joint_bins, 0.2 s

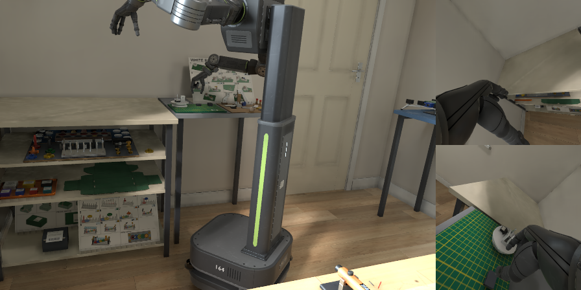R joints 8 38 -12 95 62 -64 -34, 480 -262 893, -3 5 -100, 73 69 1, 22, tips 13 16 105, 13 64 106, 5 37 62, -8 34 56, -18 33 50. L joints -60 74 79 131 80 -76 26, 379 402 1195, 0 0 -100, -100 0 0, 81, tips 13 10 103, 18 -89 104, 3 -90 105, -11 -90 102, -24 -88 86. Torso joints 846. Base. Camera -635 1472 1205, 46 -84 -29, -86 -50 6

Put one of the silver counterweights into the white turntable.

85 146 156 145 154 131 113 69 128 128 128 128 128 128 128 128 128 128 128 128 128 128 128 128 128 128 128 128 128 128 255 128 128 128 128 128 128 128 128 128 128 128 128 128 128 128 128 128 128 128
